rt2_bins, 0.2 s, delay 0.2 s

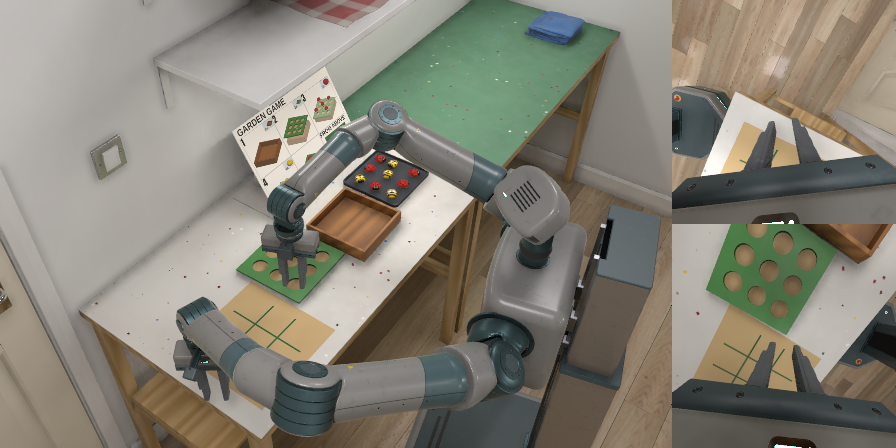R 588 71 104, 0 -1 -100, -98 -18 0, 32. L 622 405 68, 0 0 -100, 92 38 0, 31. Base. Camera 26 1073 1390, 29 -66 -69, -92 -39 -2

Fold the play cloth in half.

0 132 130 122 126 128 109 192 140 106 129 129 129 86 194 128 128 128
